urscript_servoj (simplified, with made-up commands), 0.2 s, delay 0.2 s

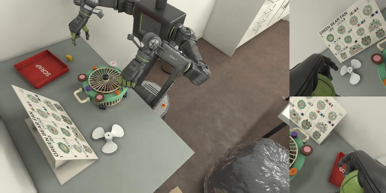R joints 93 46 -65 114 69 -100 62, 478 -180 264, -2 -1 -100, 100 -3 -2, 47, tips 15 4 124, 15 87 125, 6 44 74, -10 41 66, -21 39 60. L joints 93 50 -61 100 70 -96 43, 530 245 298, 0 0 -100, -100 2 0, 47, tips 15 -4 124, 15 -87 125, 6 -44 74, -10 -40 67, -22 -39 59. Torso joints 359. Base. Camera 955 625 962, -51 -34 -79, -67 74 12
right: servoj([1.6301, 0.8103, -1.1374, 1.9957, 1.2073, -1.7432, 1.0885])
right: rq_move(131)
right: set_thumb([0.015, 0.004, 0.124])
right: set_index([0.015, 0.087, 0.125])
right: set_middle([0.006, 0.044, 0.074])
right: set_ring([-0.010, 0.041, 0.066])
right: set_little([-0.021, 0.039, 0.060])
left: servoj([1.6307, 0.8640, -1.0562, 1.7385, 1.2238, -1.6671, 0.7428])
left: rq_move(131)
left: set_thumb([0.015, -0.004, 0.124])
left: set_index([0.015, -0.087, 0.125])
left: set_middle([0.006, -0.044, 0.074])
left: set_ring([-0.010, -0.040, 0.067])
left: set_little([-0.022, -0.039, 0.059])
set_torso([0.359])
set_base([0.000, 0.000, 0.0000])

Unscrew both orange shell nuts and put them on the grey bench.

right: servoj([1.5511, 0.6628, -1.2292, 2.0262, 1.0646, -1.7608, 1.3031])
right: rq_move(194)
right: set_thumb([0.015, 0.022, 0.124])
right: set_index([0.015, 0.074, 0.126])
left: servoj([1.5031, 0.8411, -1.1189, 1.8954, 1.1406, -1.5636, 0.8757])
left: rq_move(194)
left: set_thumb([0.015, -0.022, 0.124])
left: set_index([0.015, -0.074, 0.126])
left: set_little([-0.021, -0.039, 0.059])
set_torso([0.361])
